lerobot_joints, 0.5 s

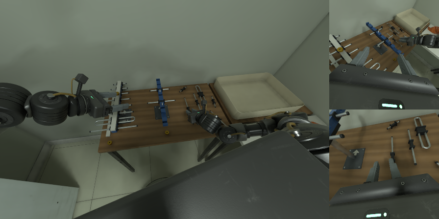R joints 22 59 -78 127 47 -58 -136, 475 -332 86, 82 -4 -57, -5 -100 0, 28. L joints 69 38 -60 130 -56 -21 -79, 488 36 320, 36 -77 -53, -90 -43 0, 80. Torso joints 795. Base. Head -21 53. Camera 120 -26 683, 57 -21 -80, -35 -94 0
{"right_j1.pos": 22.3, "right_j2.pos": 58.8, "right_j3.pos": -78.0, "right_j4.pos": 126.9, "right_j5.pos": 46.7, "right_j6.pos": -58.5, "right_j7.pos": -136.3, "right_grip.pos": 26, "left_j1.pos": 69.0, "left_j2.pos": 38.1, "left_j3.pos": -59.9, "left_j4.pos": 129.8, "left_j5.pos": -56.3, "left_j6.pos": -20.8, "left_j7.pos": -79.3, "left_grip.pos": 73, "t1.pos": 795.2, "forward.pos": 0.0, "left.pos": 0.0, "turn_left.pos": 0.0, "pan.pos": -20.5, "tilt.pos": 52.8}

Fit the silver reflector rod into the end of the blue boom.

{"right_j1.pos": 18.0, "right_j2.pos": 52.2, "right_j3.pos": -75.8, "right_j4.pos": 119.3, "right_j5.pos": 59.3, "right_j6.pos": -59.2, "right_j7.pos": -143.5, "right_grip.pos": 26, "left_j1.pos": 69.0, "left_j2.pos": 38.1, "left_j3.pos": -59.9, "left_j4.pos": 129.9, "left_j5.pos": -56.4, "left_j6.pos": -20.9, "left_j7.pos": -79.2, "left_grip.pos": 73, "t1.pos": 795.2, "forward.pos": 0.0, "left.pos": 0.0, "turn_left.pos": 0.0, "pan.pos": -20.5, "tilt.pos": 52.8}
